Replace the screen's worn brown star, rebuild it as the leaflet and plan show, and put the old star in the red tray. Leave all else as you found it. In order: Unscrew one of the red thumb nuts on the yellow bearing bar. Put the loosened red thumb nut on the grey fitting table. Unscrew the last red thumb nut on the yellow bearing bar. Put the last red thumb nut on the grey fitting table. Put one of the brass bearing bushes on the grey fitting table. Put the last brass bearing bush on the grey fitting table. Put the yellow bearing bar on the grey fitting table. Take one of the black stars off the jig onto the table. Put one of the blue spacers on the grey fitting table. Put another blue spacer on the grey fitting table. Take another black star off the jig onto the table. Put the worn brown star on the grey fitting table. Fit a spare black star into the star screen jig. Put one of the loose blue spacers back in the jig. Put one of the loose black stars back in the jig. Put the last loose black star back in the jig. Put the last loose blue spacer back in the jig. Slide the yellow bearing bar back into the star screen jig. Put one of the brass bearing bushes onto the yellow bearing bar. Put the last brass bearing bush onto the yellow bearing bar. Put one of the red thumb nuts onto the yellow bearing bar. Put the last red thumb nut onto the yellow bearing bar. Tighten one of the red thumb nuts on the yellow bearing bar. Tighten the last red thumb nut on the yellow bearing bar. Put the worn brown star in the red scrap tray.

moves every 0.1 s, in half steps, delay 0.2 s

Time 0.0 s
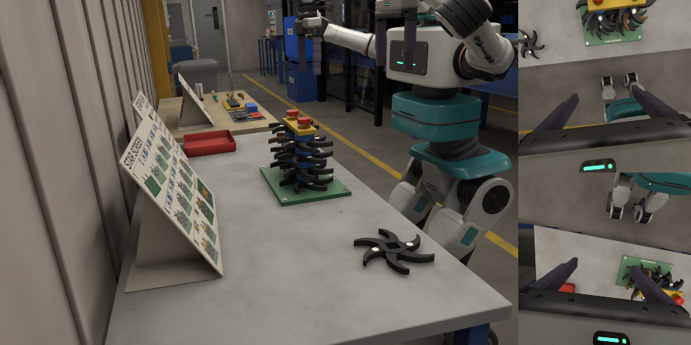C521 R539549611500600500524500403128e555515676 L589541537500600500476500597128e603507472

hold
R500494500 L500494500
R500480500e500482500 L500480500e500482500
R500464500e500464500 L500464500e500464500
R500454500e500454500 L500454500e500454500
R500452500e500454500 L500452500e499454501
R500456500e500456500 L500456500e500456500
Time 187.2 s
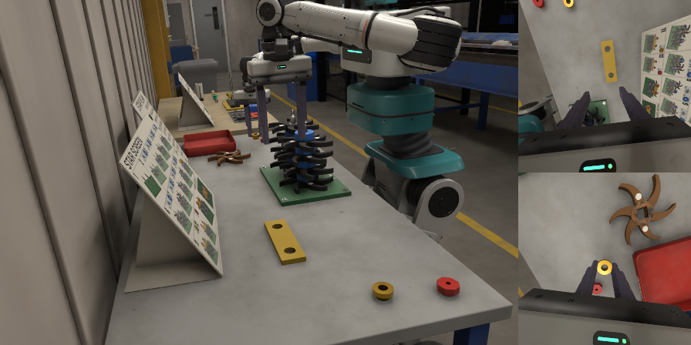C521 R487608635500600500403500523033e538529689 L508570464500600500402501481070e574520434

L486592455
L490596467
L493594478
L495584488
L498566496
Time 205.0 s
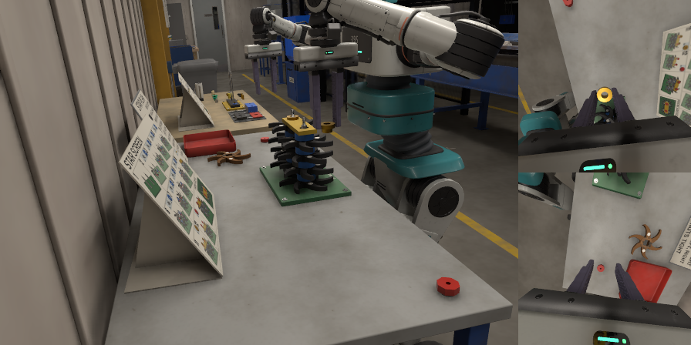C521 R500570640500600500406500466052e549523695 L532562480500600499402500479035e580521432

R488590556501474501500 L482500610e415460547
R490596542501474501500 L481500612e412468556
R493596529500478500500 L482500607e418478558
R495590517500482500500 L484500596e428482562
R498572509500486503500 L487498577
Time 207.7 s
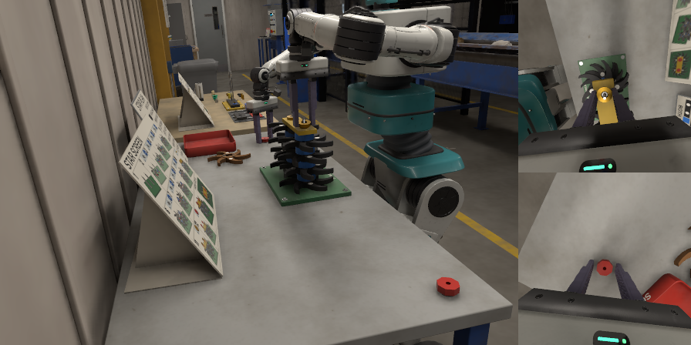C521 R496621657500600500423500436043e554529697 L525573526500600500402500479035e546515454

R497500500500500500490
R499500499500500500490
R499498499500500500490
R499488499
R499474501
R500464500
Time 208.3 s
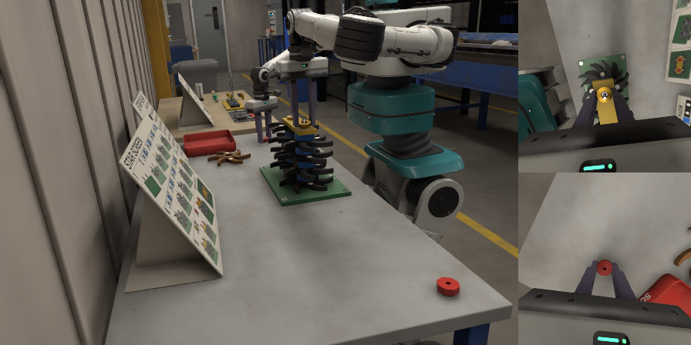C521 R495619657500600500423500436034e554528697 L525573526500600500402500480035e546515454

R499458499
R497464500
R499478501
R500490500
R499496499
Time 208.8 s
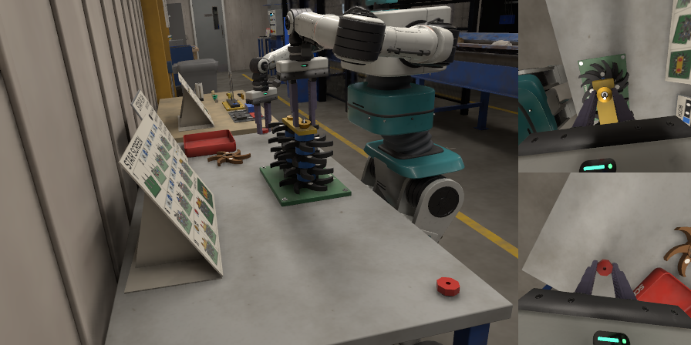C521 R495611657500600500423500436034e557527698 L525573526500600500402500480035e546515454

hold
hold
R500502500
hold
hold
hold
R497502500
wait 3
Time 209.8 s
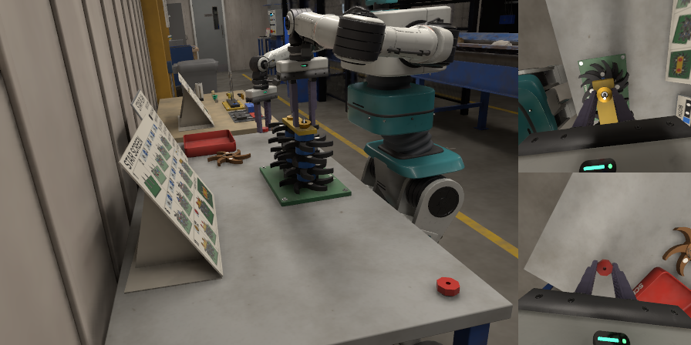C521 R495610657500600500423500436034e557527698 L525573526500600500402500480035e546515454

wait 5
L497500503
L497484503
L497460503
L500444503
R500500500 L501454501
L500470500
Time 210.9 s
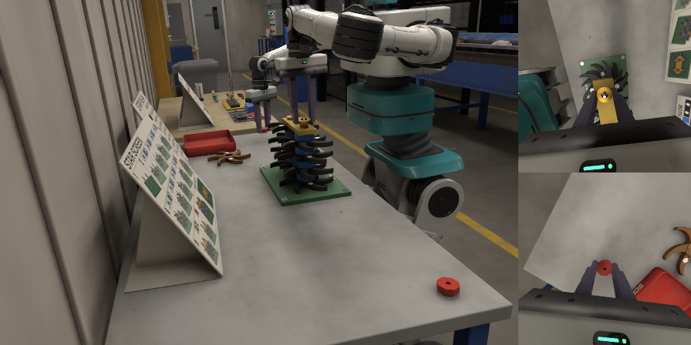C521 R495610657500600500423500436034e557527698 L525568526500600500402500480035e547512455

L500486500
hold
hold
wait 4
L503500476
L507500447
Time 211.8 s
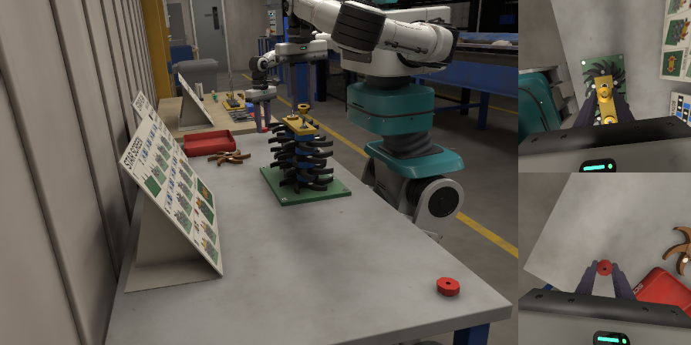C521 R495610657500600500423500436034e557527698 L525562526500600500402500480035e547510455

L513500420e560508441
L516500404
L517498397
L517500394
L517500394
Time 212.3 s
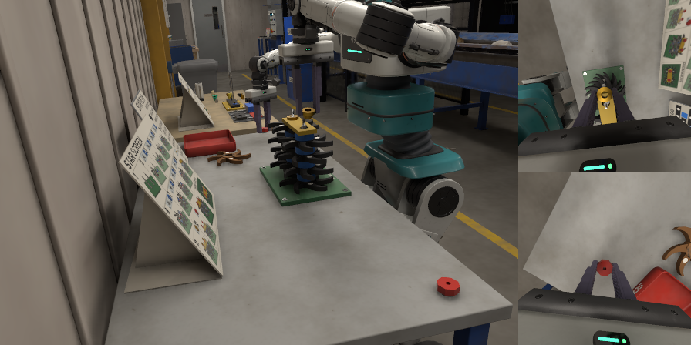C521 R495610657500600500423500436034e557527698 L528562507500600501402500480035e564514440

L517500394
L517500394
L517500394
L515500396
L515500396
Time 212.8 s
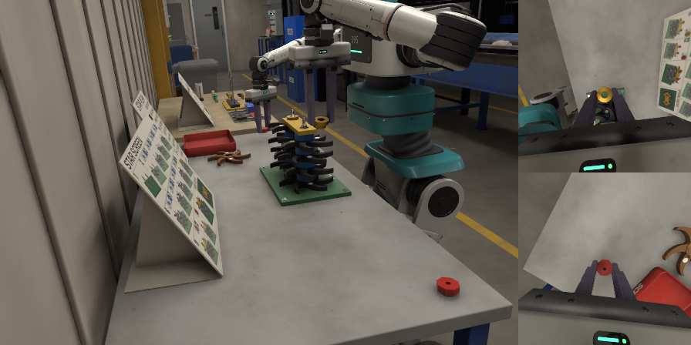C521 R495610657500600500423500436034e557527698 L533562476500600501402500480035e588520430

L517500394
L517500394
L515504396
L515508396
L515514396
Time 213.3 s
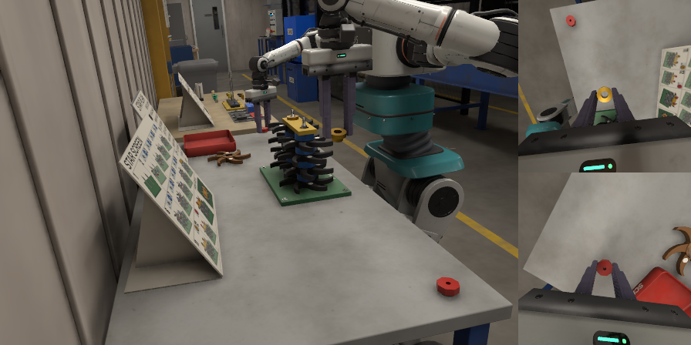C521 R495610657500600500423500436034e557527698 L538563447500600501402500480035e605523428

L516522399
L514532403
L513542404
L512556412
L510566420
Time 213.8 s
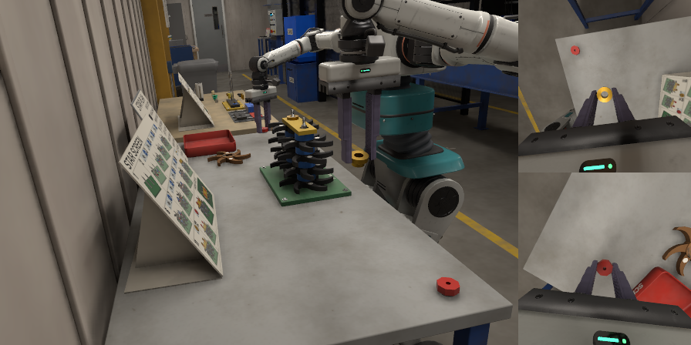C521 R495610657500600500423500436034e557527698 L542569422500600501402500480035e613524429

L507578432
L505588443
L503596457
L503600470
L500600482
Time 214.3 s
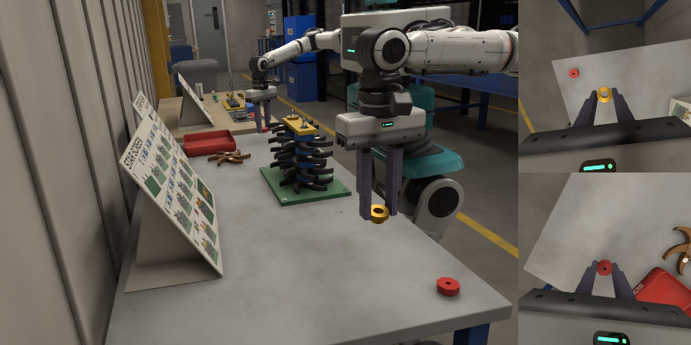C521 R495610657500600500423500436034e557527698 L545589403501600500402501479035e615525429

L498596490
L497580497
L499562501
L500542503
L500526500
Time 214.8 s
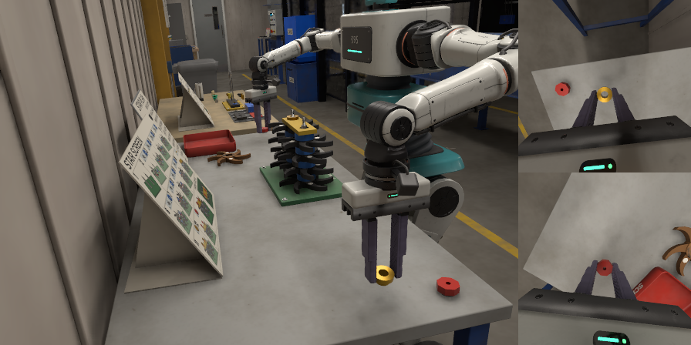C521 R495610657500600500423500436034e556527698 L545615399500600500402500480035e611528428

L500512500
hold
hold
L499502501500500500519
hold
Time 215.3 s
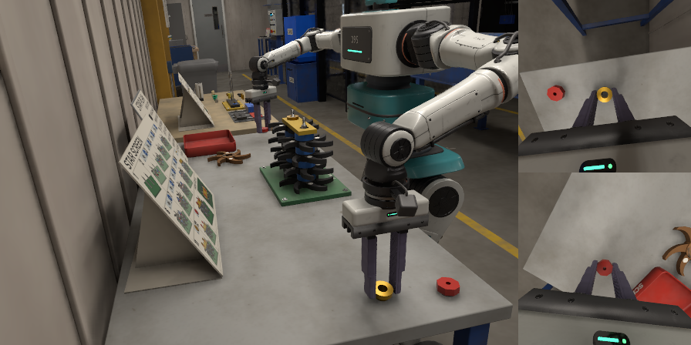C521 R495610657500600500423500436034e556527698 L545619399500600500402500480035e611529428

hold
hold
hold
hold
L500492500
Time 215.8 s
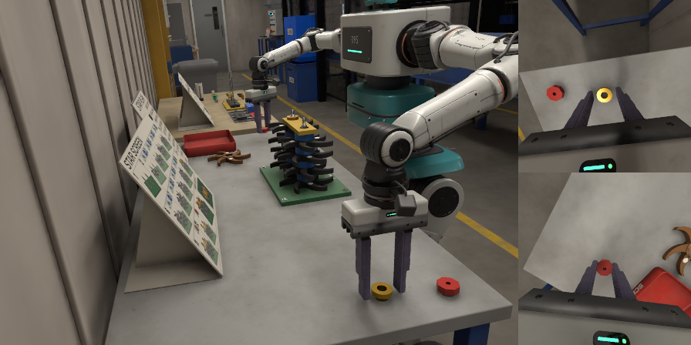C521 R495610657500600500423500436034e556527698 L545619399500600500402500480054e610529428

L500480500
L500466500
L500452500
L500452500
L500466500
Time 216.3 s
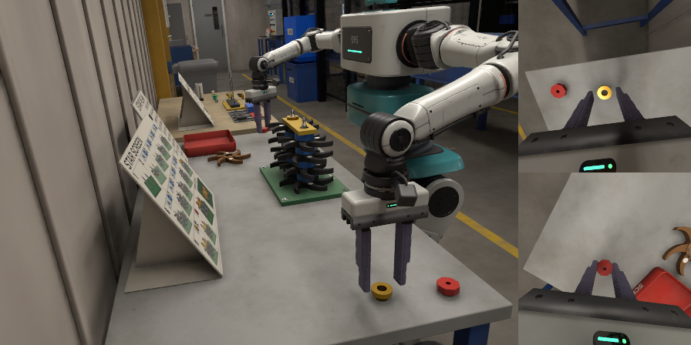C521 R495610657500600500423500436034e556527698 L545612399500600500402500480054e612527429

L500480500
hold
hold
hold
hold
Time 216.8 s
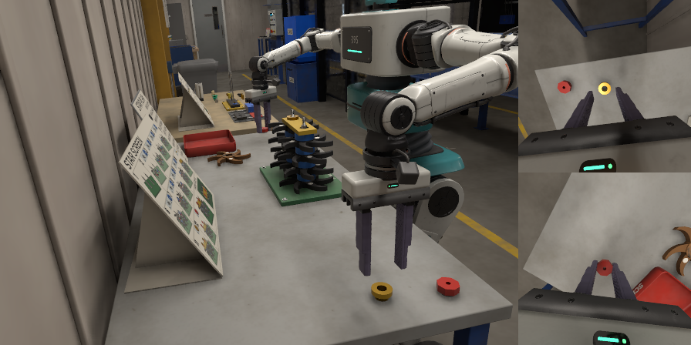C521 R495610657500600500423500436034e556527698 L545607399500600500402500480054e613527429

hold
L499520499
L497538500
L499542501
L500538500
L500532500
L500526500
